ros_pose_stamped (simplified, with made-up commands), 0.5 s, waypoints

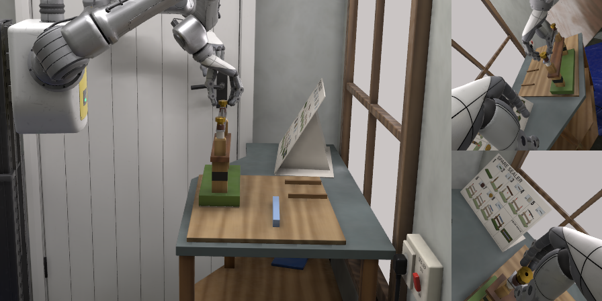R 531 131 258, 0 -1 -100, 99 12 0, 33, tips 15 26 134, 25 75 136, 6 76 135, -11 76 131. L 525 401 305, 0 0 -100, -50 87 0, 20, tips 14 -26 134, 16 -76 135, 7 -47 80, -11 -43 71. Camera 232 -1849 609, 15 96 -25, 99 -15 1
right_pose: {position: {x: 0.5306, y: 0.1312, z: 0.2577}, orientation: {x: 0.663, y: 0.748, z: -0.005, w: 0.005}}
right_gripper: {position: 0.0331}
right_thumb: {thumb_x: 0.0145, thumb_y: 0.0262, thumb_z: 0.1343}
right_index: {index_x: 0.0248, index_y: 0.0751, index_z: 0.1357}
right_middle: {middle_x: 0.0065, middle_y: 0.0758, middle_z: 0.1350}
right_ring: {ring_x: -0.0109, ring_y: 0.0763, ring_z: 0.1315}
left_pose: {position: {x: 0.5247, y: 0.4009, z: 0.3055}, orientation: {x: 0.259, y: -0.966, z: 0.001, w: 0.000}}
left_gripper: {position: 0.0200}
left_thumb: {thumb_x: 0.0145, thumb_y: -0.0256, thumb_z: 0.1337}
left_index: {index_x: 0.0164, index_y: -0.0764, index_z: 0.1351}
left_middle: {middle_x: 0.0070, middle_y: -0.0473, middle_z: 0.0798}
left_ring: {ring_x: -0.0106, ring_y: -0.0433, ring_z: 0.0713}

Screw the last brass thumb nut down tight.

right_pose: {position: {x: 0.5320, y: 0.1299, z: 0.2579}, orientation: {x: 0.399, y: 0.917, z: -0.001, w: 0.002}}
right_gripper: {position: 0.0192}
right_thumb: {thumb_x: 0.0155, thumb_y: 0.0322, thumb_z: 0.1343}
right_index: {index_x: 0.0248, index_y: 0.0666, index_z: 0.1358}
right_middle: {middle_x: 0.0065, middle_y: 0.0694, middle_z: 0.1351}
right_ring: {ring_x: -0.0109, ring_y: 0.0692, ring_z: 0.1315}
left_pose: {position: {x: 0.5251, y: 0.4005, z: 0.3054}, orientation: {x: 0.259, y: -0.966, z: 0.001, w: 0.000}}
left_gripper: {position: 0.0203}
left_thumb: {thumb_x: 0.0147, thumb_y: -0.0262, thumb_z: 0.1338}
left_index: {index_x: 0.0162, index_y: -0.0760, index_z: 0.1350}
left_middle: {middle_x: 0.0069, middle_y: -0.0474, middle_z: 0.0800}
left_ring: {ring_x: -0.0107, ring_y: -0.0433, ring_z: 0.0714}
